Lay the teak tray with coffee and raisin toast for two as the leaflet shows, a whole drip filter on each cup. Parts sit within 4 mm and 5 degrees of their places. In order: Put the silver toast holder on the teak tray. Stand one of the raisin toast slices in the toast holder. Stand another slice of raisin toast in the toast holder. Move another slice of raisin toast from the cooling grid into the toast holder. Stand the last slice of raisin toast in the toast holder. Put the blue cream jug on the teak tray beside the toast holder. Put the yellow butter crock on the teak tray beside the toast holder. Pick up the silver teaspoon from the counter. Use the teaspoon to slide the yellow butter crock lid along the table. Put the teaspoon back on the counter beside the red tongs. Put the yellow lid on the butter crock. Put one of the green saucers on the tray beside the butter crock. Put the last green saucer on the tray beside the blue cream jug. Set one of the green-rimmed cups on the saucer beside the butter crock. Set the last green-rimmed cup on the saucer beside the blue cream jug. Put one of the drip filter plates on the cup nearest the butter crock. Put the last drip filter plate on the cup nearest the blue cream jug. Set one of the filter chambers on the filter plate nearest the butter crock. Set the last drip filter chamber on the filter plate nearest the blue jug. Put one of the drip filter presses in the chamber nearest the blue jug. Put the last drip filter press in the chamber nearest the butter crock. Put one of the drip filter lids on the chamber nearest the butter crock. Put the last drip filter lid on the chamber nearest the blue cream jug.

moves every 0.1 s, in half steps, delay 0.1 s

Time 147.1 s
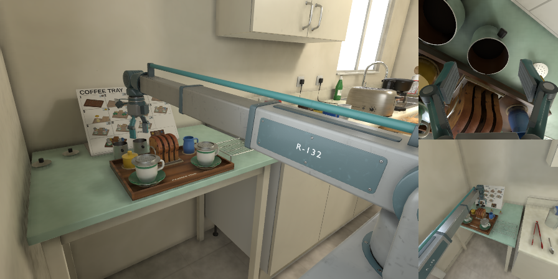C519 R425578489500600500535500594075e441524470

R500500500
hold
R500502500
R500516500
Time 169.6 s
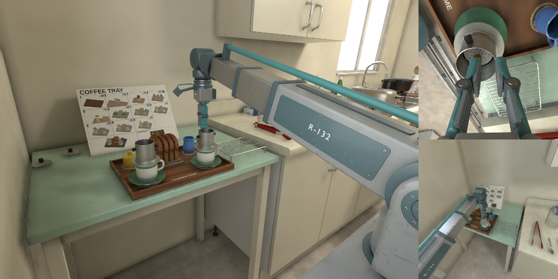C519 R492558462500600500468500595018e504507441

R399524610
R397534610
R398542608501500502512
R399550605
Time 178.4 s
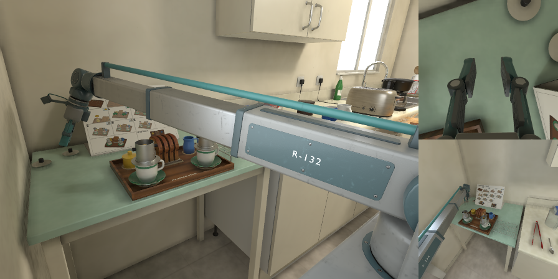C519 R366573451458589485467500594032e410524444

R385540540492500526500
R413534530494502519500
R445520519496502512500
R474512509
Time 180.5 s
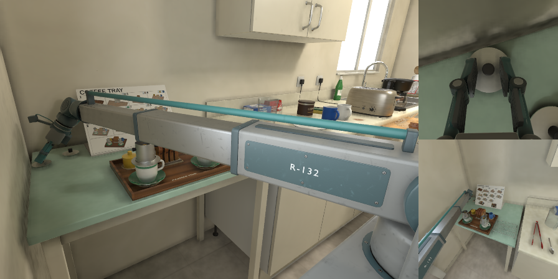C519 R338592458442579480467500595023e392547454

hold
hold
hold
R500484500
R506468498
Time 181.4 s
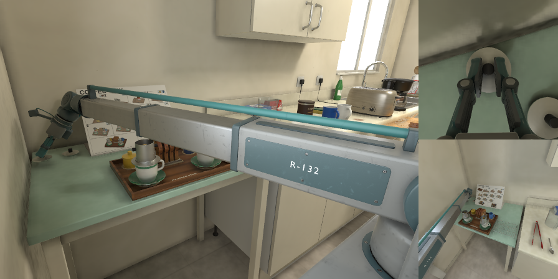C519 R342586456442579480468500595014e395541453

R628430461
R634434459500498500500
R635438457
R638440458
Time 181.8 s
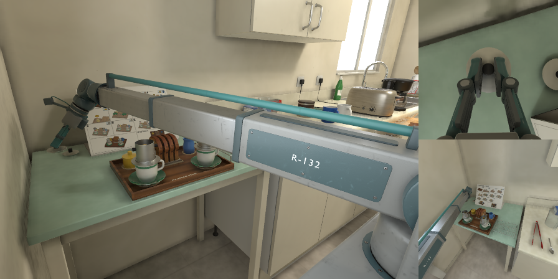C519 R363574450442579480468500595014e416530446

R640444457
R642446457
R642452457
R642452459
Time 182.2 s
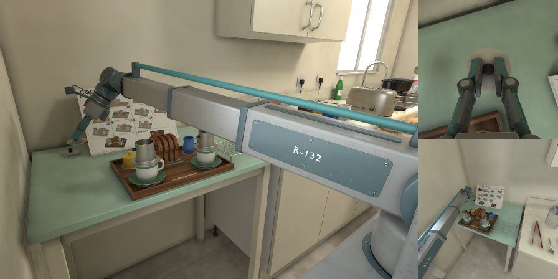C519 R387563442442579480467500594014e439521438

R644456456
R644458458
R645462455
R645468455
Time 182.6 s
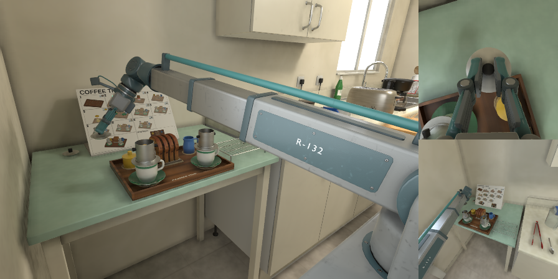C519 R413555435442579480467500594014e463515429

R642476457
R636486459
R609494466
R581502476
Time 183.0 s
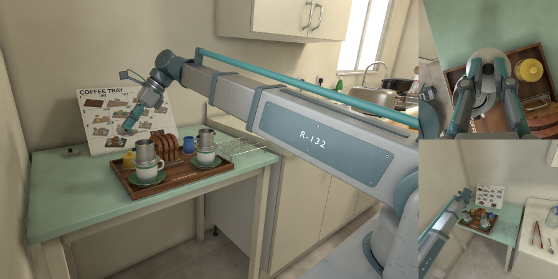C519 R438550427442579480467500594014e487511421

R544504487
hold
hold
hold
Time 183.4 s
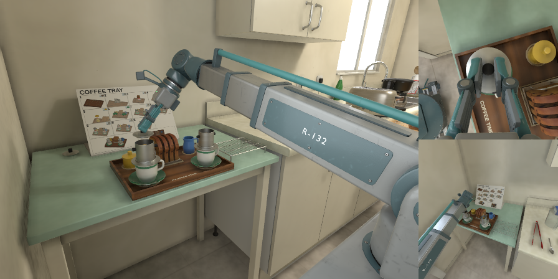C519 R448551424442579480467500594014e497512417

R501518502
R501534502
R503540501
R502532499
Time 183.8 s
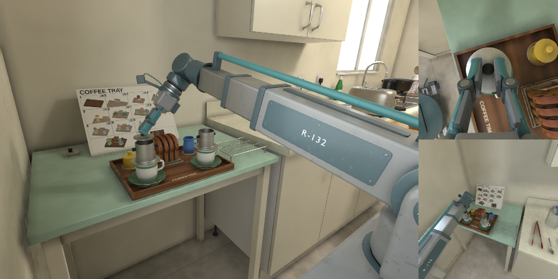C519 R448554424442579479467500594014e497514417

R502518499
hold
hold
hold
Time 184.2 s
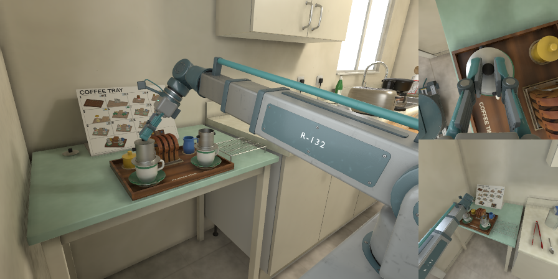C519 R448557424442579480467500594014e497517417

R500502500500500500513
hold
hold
hold
R500496500
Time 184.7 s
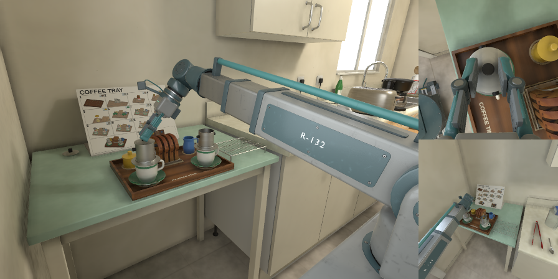C519 R448558424442579479467500594027e497517417

R505482502
R506468506
R491466516
R465472527
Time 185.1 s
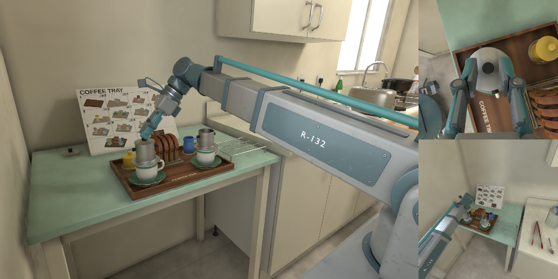C519 R449555425442579480467500594027e497515417

R425480547
R393486563
R373494574500504500500
R365502579500510500500
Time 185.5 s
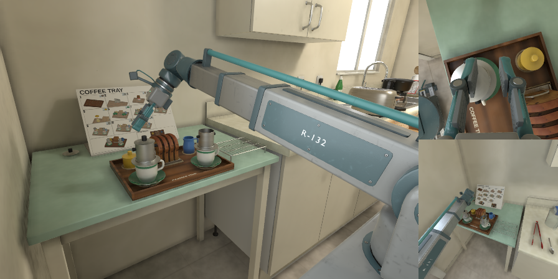C519 R439551432442579479467500594027e487511425

R363508580499520498500
R362512578499530496500
R364518577498542494500
R364524577498552494500
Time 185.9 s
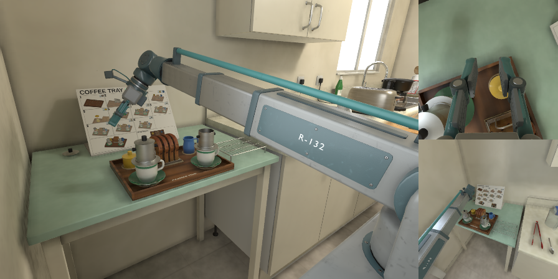C519 R415552446442580485476501597027e465511436

R366528578498558494500
R366534578498562494504
R368540578499564492500
R370548577499564492500
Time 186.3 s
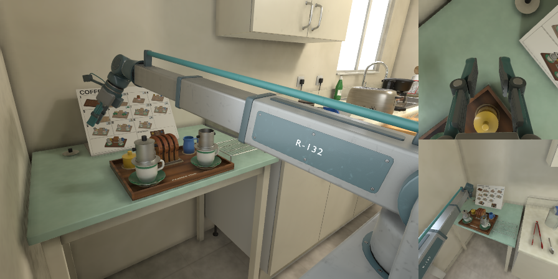C519 R391557459443582502508503600027e442514442

R373556574501562491500
R379566572501560491500
R390580566502554493500
R402586560502548493500
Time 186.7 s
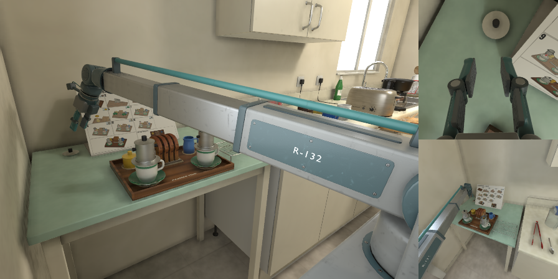C519 R369566472452585521544503590031e416520445

R426580543502534495500
R449560530501524497500
R476536515
R489516506500506500500
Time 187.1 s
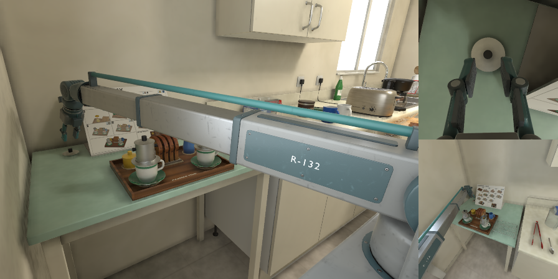C519 R355580481461586532563500577031e397531448

R498504501
hold
hold
R498516501
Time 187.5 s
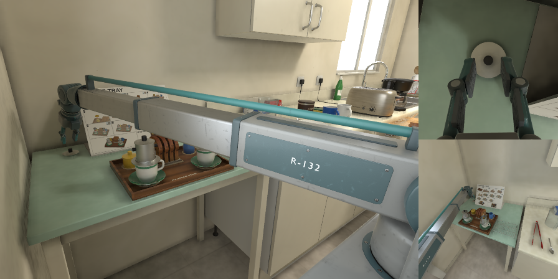C519 R353582482462586533565500576031e395533449

R495534504
R490550508
R488552508
R492544507
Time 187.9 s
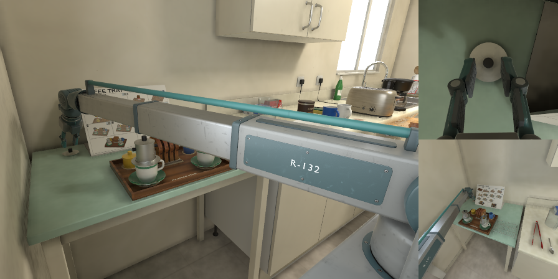C519 R352587483462587533565500576031e395537449

R496530506
R497518503
hold
hold
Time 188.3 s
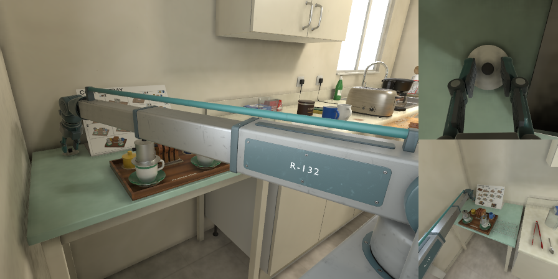C519 R351592484462587533565500576031e393543450

R500500500500500500475
hold
hold
hold
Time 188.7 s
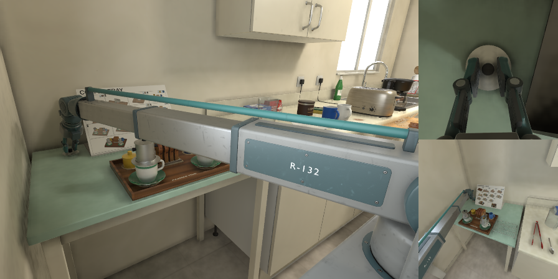C519 R351593484462587533565500576016e393543450

hold
hold
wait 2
R501484497
R504466494
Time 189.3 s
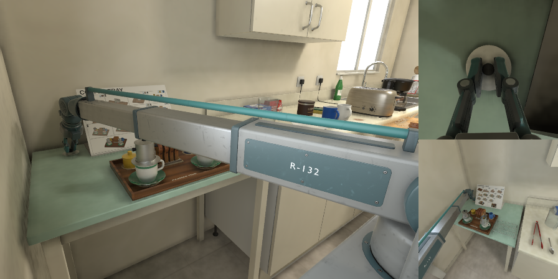C519 R351593484462587533565500576014e393543450

R521448480
R538436463500502500500
R561420445500504500500
R578406432500506500500
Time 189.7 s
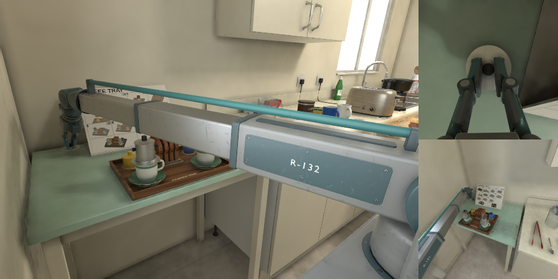C519 R355584480462586533566500575014e396537447

R594402429499506498500
R603402430500506500500
R614412437500506500500
R622422443500508500500
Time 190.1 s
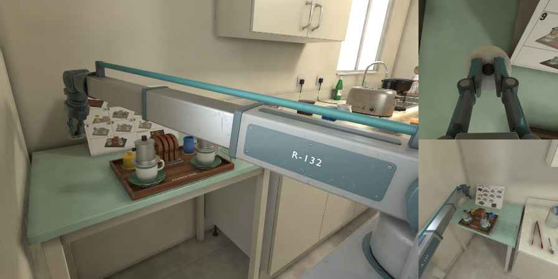C519 R372567467463586534568500573014e410522435

R631432452499508498500
R637442456499508498500
R642450463500508500500
R648460469500508500500
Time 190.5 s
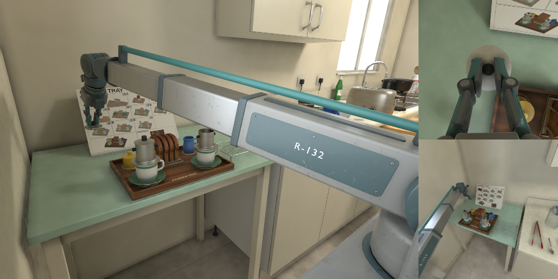C519 R395555459465587536572500570014e431511425

R653468476500510500500
R654476480499510498500
R654482486499510498500
R655488490499508498500
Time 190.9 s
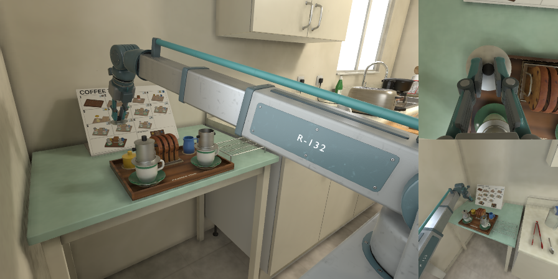C519 R421549454467587538576500566014e456506418

R657494496500508500500
R658498498500508500500
R658504502500508500500
R656506505500508500500
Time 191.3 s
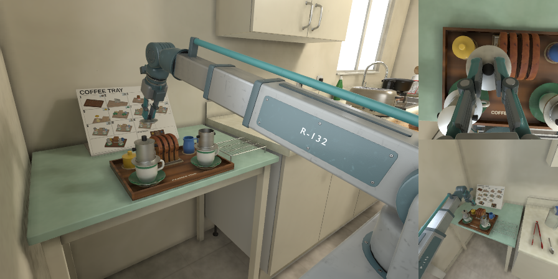C519 R449548453469587539578500562014e480505414

R658508508501508497500
R656510509501508497500
R652510510
R644510511500506500500
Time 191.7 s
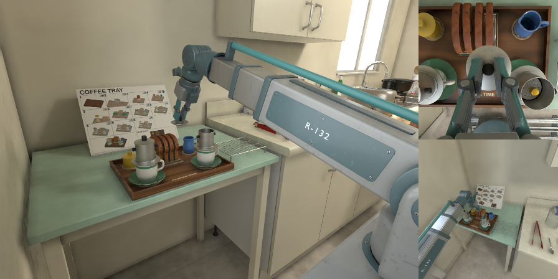C519 R476550455471587541581500559014e504507412

R618506510
R585504506500504500500
R547502502
hold
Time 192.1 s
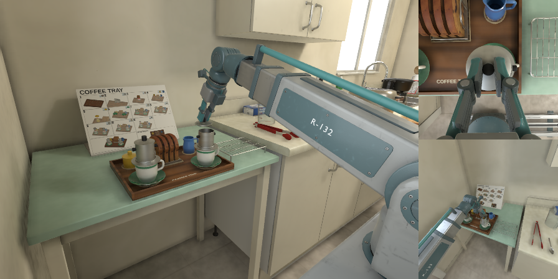C519 R495551456471586541582500557014e523509412

hold
hold
hold
R501516502
R501532502
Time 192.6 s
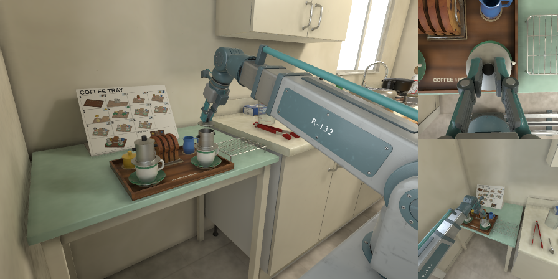C519 R497551456472586542583500556014e525509412

R501540502
R501534502
R500520500
hold
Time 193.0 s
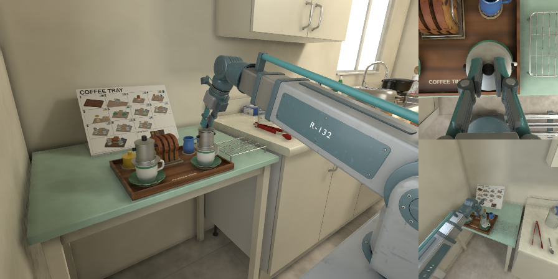C519 R497556456472586542583500556014e525513412

R500502500
hold
hold
R500500500500500500513
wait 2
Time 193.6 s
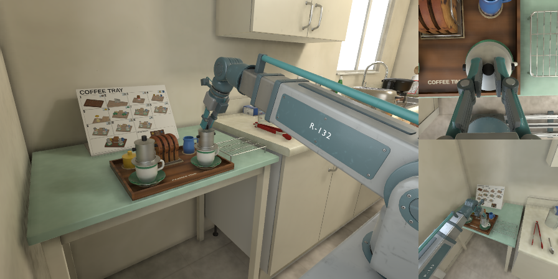C519 R497557456472586542583500556015e525514412

hold
hold
hold
R503490497
R506472494
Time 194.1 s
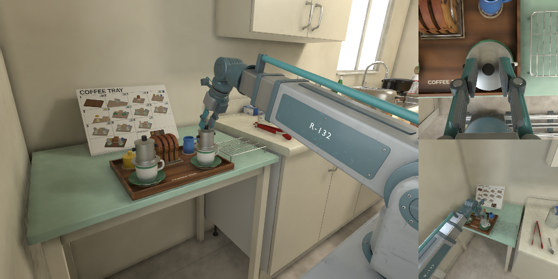C519 R497557456472586542583500556027e525514412

R514450478
R524432460
R537420436
R549416417
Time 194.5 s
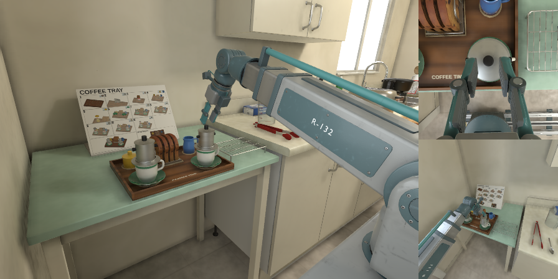C519 R499550453472586542583500556027e527508409

R551426414500500500540
R544446425500500500540
R529470450500500500540
R516486473499500498540
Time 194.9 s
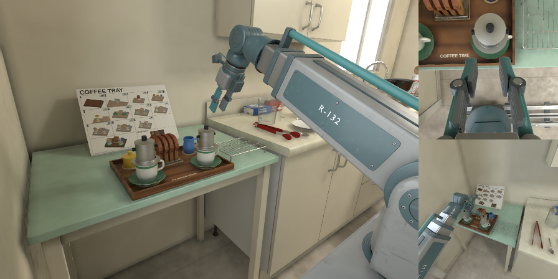C519 R506538441472586542583500556027e534499396

R505496490499500498540
R501500497500500500535
hold
hold
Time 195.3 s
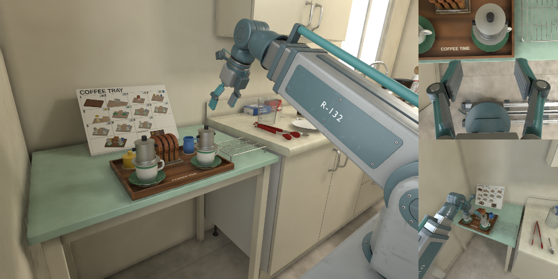C519 R509535436472587542583499556072e536497393

hold
hold
hold
hold
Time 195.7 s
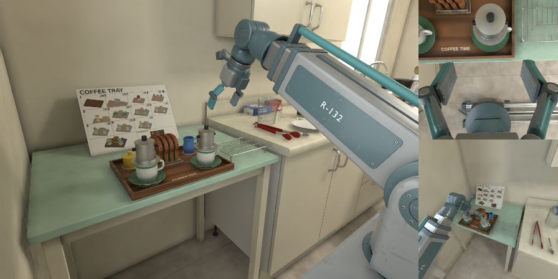C519 R509535436472586542583500556080e536498393

hold
hold
hold
hold
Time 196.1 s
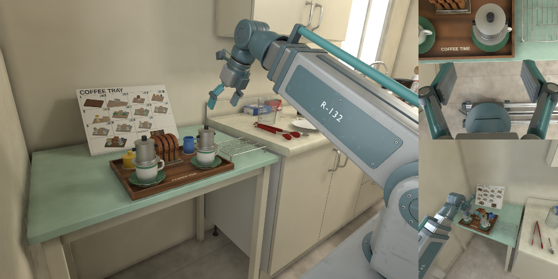C519 R509535436472586542583500556080e536498393

done
